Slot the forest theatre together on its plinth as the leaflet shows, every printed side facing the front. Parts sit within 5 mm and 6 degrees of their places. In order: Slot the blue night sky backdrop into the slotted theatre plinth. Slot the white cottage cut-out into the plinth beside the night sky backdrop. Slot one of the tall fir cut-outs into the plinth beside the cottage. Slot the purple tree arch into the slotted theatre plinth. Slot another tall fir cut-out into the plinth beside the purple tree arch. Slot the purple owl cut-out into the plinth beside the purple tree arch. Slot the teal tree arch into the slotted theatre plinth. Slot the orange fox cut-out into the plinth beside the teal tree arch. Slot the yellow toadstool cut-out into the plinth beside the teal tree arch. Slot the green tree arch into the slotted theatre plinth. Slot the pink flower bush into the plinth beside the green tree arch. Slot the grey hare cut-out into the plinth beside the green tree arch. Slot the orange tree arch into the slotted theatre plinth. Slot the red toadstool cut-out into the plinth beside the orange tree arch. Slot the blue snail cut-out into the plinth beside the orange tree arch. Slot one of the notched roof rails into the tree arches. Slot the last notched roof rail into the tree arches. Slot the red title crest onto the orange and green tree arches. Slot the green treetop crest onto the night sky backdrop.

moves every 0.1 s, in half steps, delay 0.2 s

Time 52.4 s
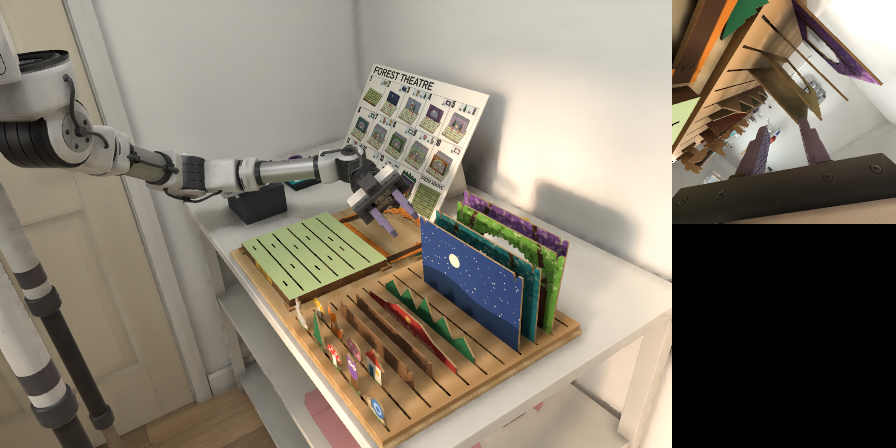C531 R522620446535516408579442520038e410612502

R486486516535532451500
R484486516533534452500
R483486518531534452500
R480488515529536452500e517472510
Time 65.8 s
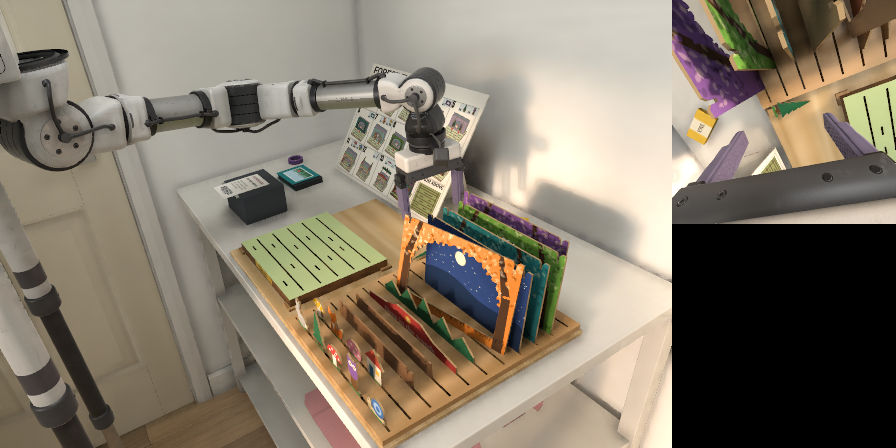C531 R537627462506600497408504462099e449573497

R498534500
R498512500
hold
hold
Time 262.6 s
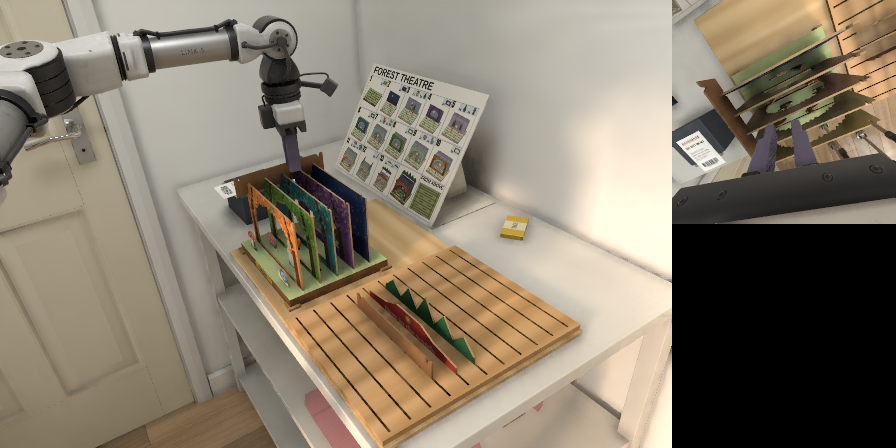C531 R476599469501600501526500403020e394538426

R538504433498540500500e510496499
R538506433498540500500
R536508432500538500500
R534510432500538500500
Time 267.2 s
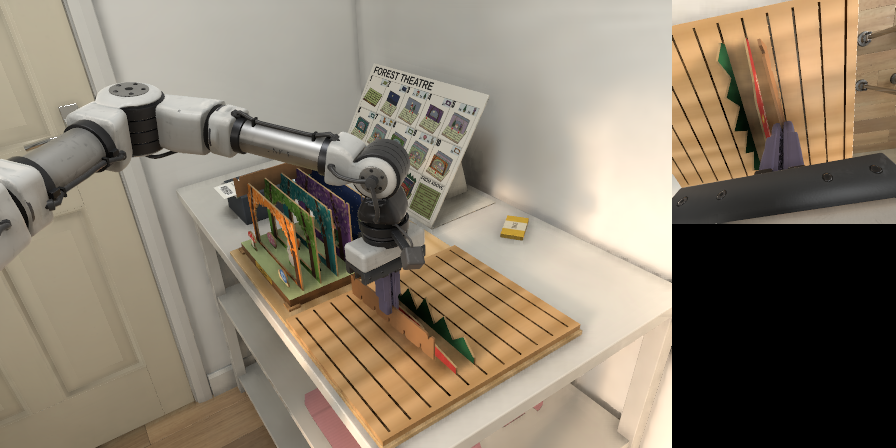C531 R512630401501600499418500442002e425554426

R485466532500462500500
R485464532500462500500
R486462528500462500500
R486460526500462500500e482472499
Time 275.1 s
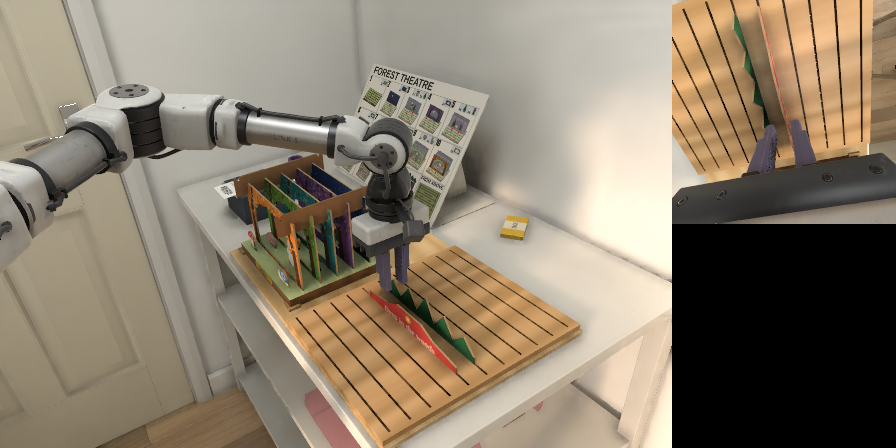C531 R516628411501600499413500450020e425555426

R513548480e523518493
R505546493
R502538498
R500534498
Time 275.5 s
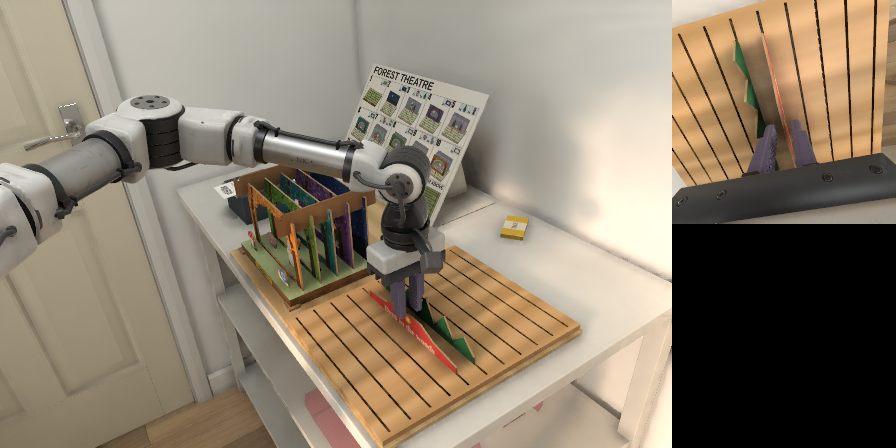C531 R519637405500600499414500450020e431559424

R500520500
hold
hold
R498500500500500500480
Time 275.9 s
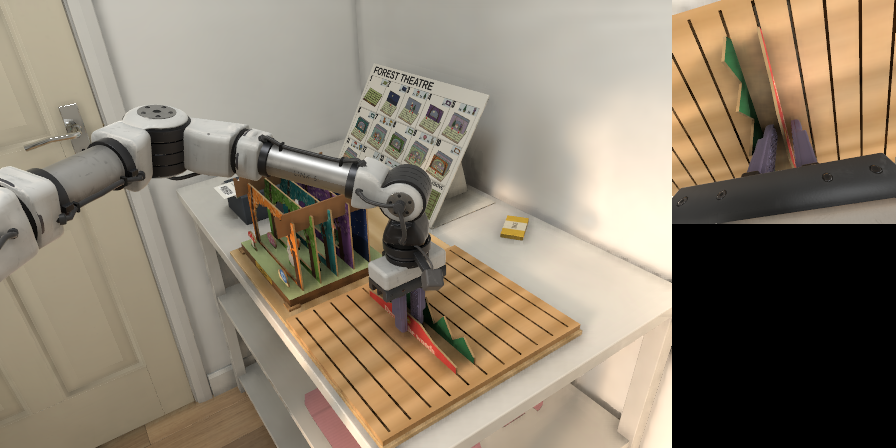C531 R520642404500600499413500450020e432562424

R500500500
hold
hold
hold
hold
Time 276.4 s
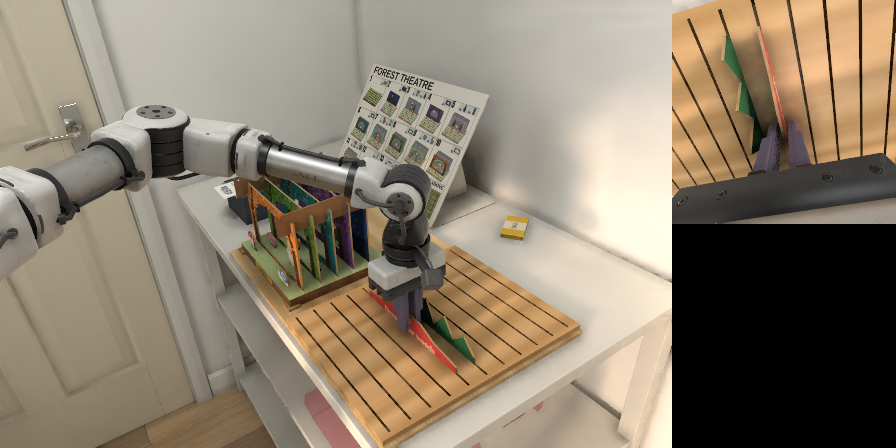C531 R520642404500600499413500450005e432563424

R500498500
R500484500
R498466500
R492444503
R485430504
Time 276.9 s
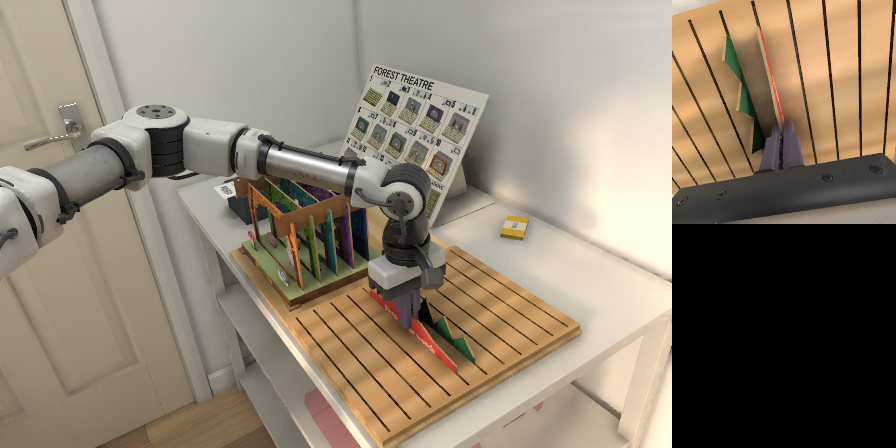C531 R520641404500600499413500450002e432562424

R473412506e469448508
R462400509e456436508
R456394512e449438507
R453396516e447448505
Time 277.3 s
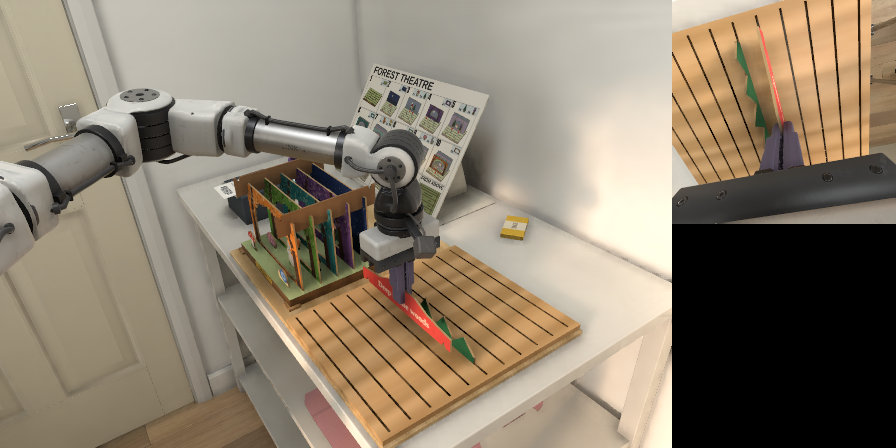C531 R516627405501600499414500450002e427555425

R448402523e443450502
R441408532e437452499
R435422545e432460498
R429438559e426474498
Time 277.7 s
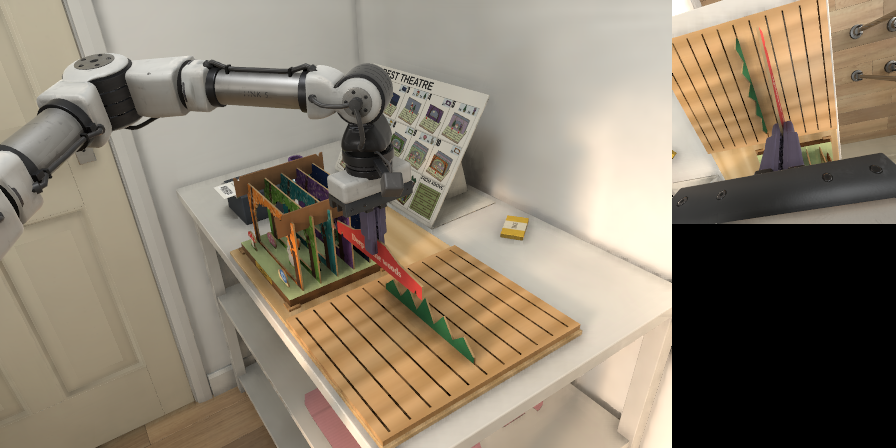C531 R508608408501600499414500450002e416543426

R425456570e422486497
R422474578e424494495
R420488582e424500493
R418498581e426506492
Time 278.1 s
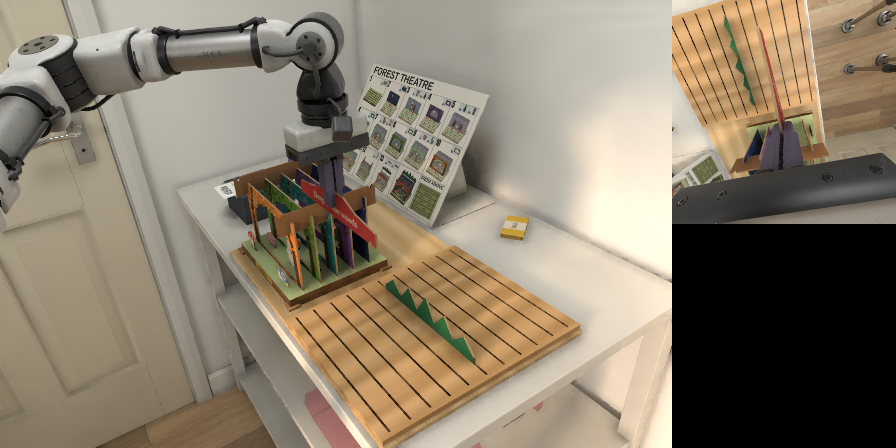C531 R492592421501600499414500450002e401537426

R416508579e430516492
R418514577e437518491
R421520576e439514487
R425522570
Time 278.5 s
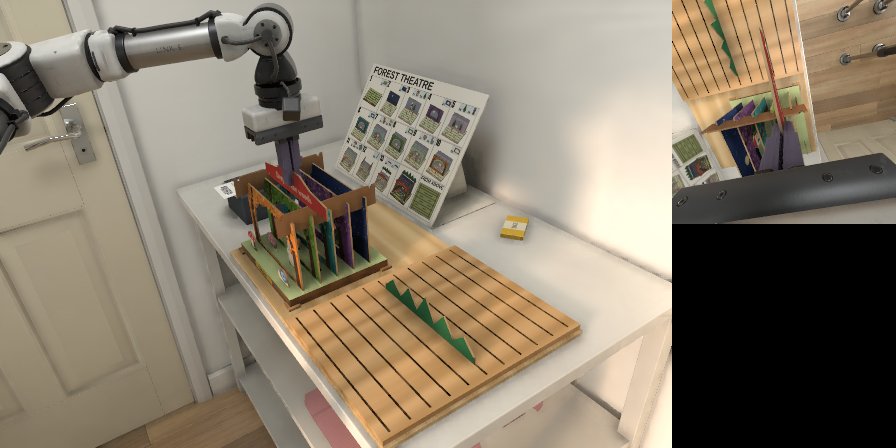C531 R476591438501600499414500450002e385538424

R442520552
R461518535
R481512518
hold
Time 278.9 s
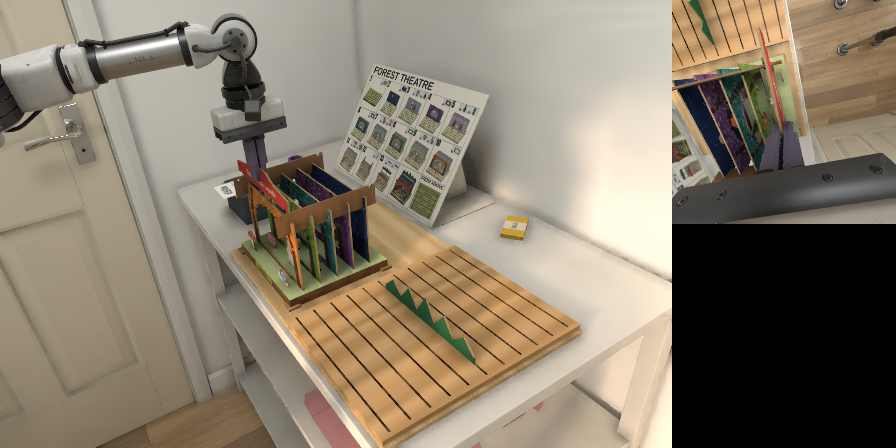C531 R461595452501600498414500450002e374542422

R500500500
hold
hold
hold
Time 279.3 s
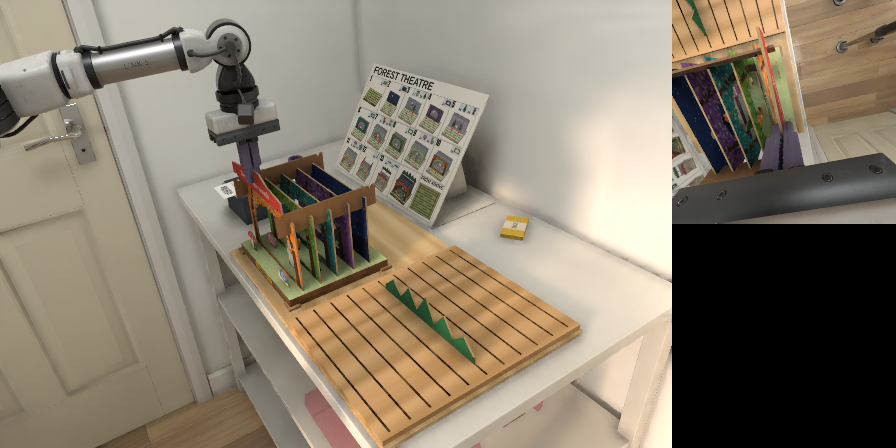C531 R458596454500600499414500450002e373543422

R500506500
R502512502
R502516502
R502514500
R500512498
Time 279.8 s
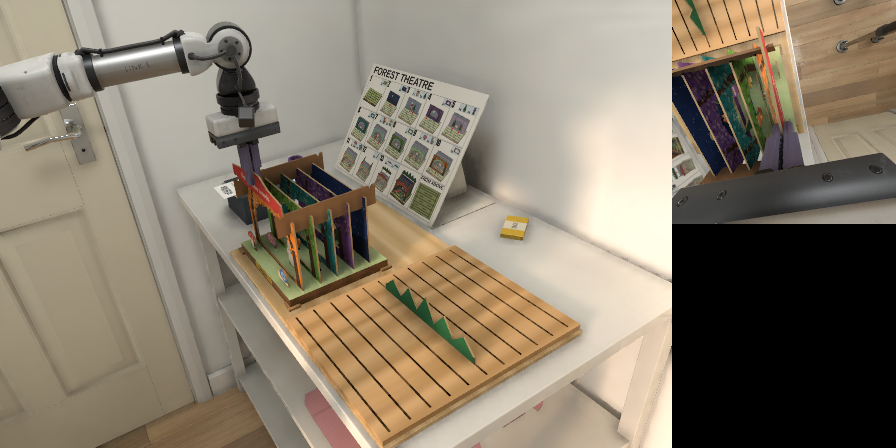C531 R458598454500600499414500450002e373544422

R500508498
R500504500
hold
hold
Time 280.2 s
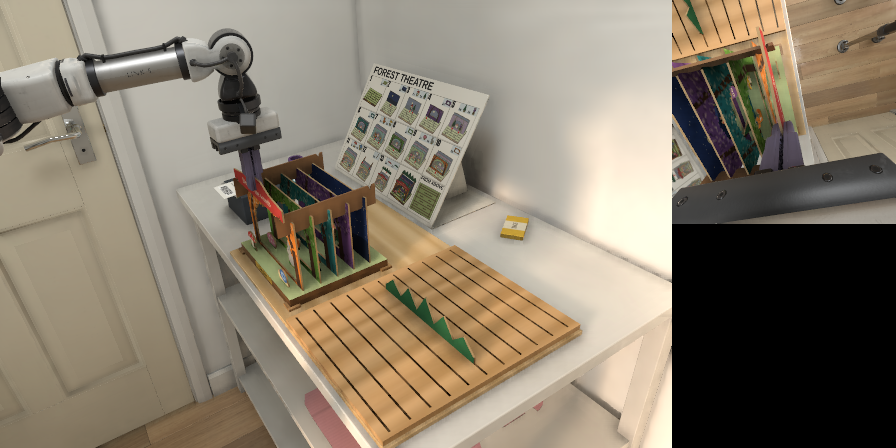C531 R459600454500600499414500450002e373545422

R500508500e500498500
R500514500502500500511e500500500
R500512500e498502500
Re498504500
hold
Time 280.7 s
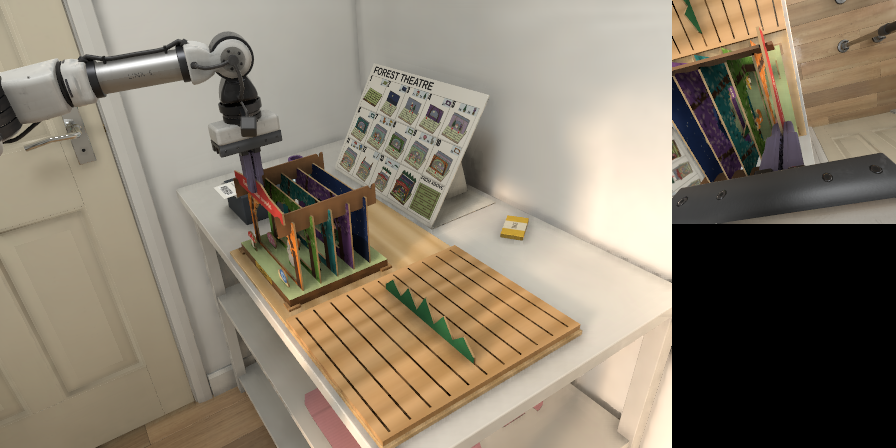C531 R459602454500600499414500450002e373545422

hold
hold
R500496500
R500476500
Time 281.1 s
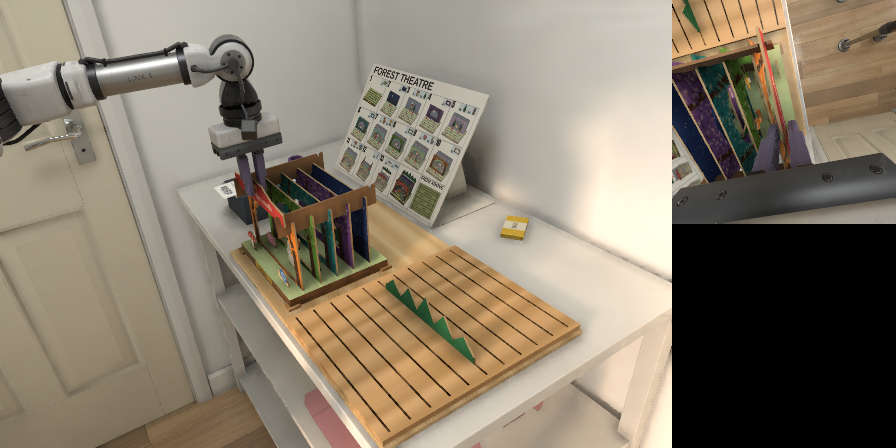C531 R459602454500600500414500450013e373546422

R500456500
R505452497e507472497
R513460494e514474500
R532478486e525484506
